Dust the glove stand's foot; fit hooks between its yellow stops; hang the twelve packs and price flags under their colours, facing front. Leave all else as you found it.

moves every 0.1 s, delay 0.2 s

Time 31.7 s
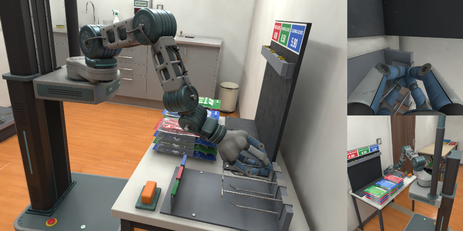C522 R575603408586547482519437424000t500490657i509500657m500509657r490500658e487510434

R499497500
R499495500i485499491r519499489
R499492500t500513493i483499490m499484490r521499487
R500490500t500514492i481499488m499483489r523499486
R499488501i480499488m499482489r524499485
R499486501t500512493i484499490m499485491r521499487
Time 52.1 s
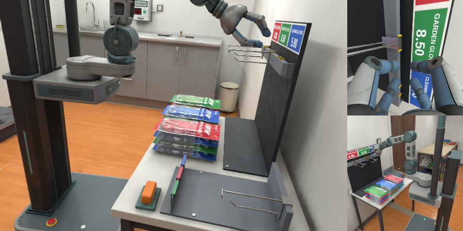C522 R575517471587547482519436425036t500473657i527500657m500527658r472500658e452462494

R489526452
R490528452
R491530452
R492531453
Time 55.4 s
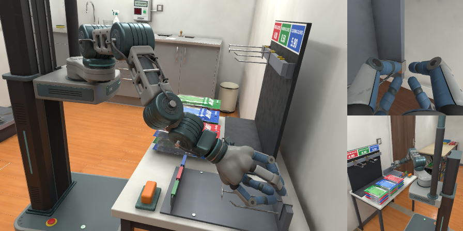C522 R568599374586547483519437424023t500478656i521500655m500520655r481500655e474522419

Rt500498501i504500502m500505502r495500502
Rm500507503r493500503
hold
hold
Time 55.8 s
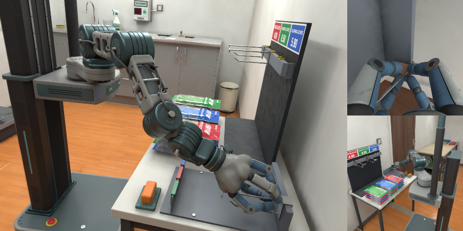C522 R568603374586547482519437424024t500477657i521500656m500521656r479500656e474525419

Rt500504500i496500500m500496500r504500500
hold
Rt500504500i496500500m500495500r505500500
Rt500504500i496500500m500496500r505500500
Rt500504500i496500500m500496500r504500500
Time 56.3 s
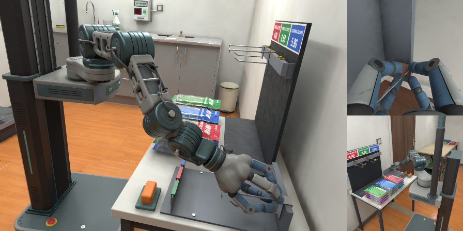C522 R568603374586547482519437424021t500480657i520500657m500520657r480500657e474525419

Rt500504500i496500500m500496500r505500500
Rt500505500i496500500m500496500r505500500
Rt500504500i496500500m500496500r505500500
Rt500505500i496500500m500495500r505500500
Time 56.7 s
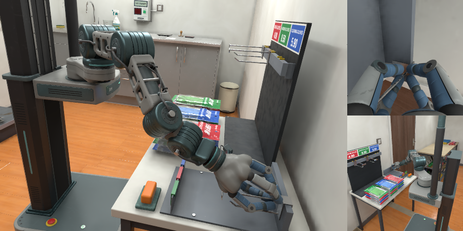C522 R568603374586547482519437424012t500485657i516500657m500515657r485500657e474525419

Rt500505500i496500500m500495500r505500500
Rt500499500i495500500m500495500r500500499
Ri495500500m500494500
Rt500499499i494500499m500499499
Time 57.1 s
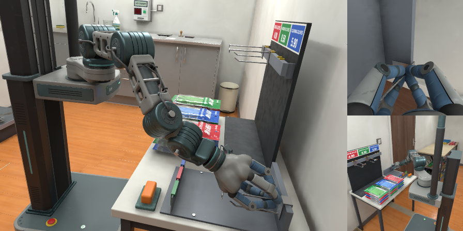C522 R568603374586547482519437424004t500489658i513500658m500512658r488500659e474525419

Rt500505498i496500497m500495497r506500497
Rt500510496i488500493m500488493r514500494
Rt500512494i485500490m500484490r518500491
hold
Ri487500492m500485491
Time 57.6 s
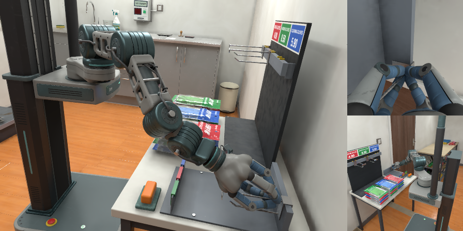C522 R568602374586547482519437424000t500489657i508500656m500508657r489500657e474525419

R499499500m500486492
R499497500r517500491
R499495500
R499492500t500512494i486500492m500484491r519500489
R500490500t500513492i484500490m500483489r521500487
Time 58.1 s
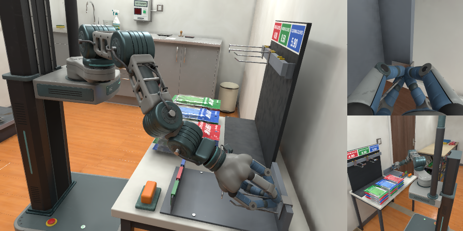C522 R568602374586547482519437424000t500489657i508500656m500508657r489500658e474524419

R500487500t500515492i483500490m500481489r522500486
R499486500m500482489
R499483500r523500485
R499482501501500500500t500515491i485500491m500484490
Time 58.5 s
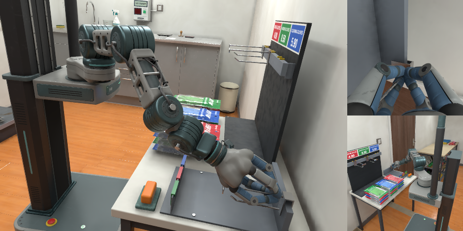C522 R568597374586547482519437424000t500488658i507500656m500506656r489500658e474520419

R500476503i483500489m500482488
R500471507
R499466515
R498463524
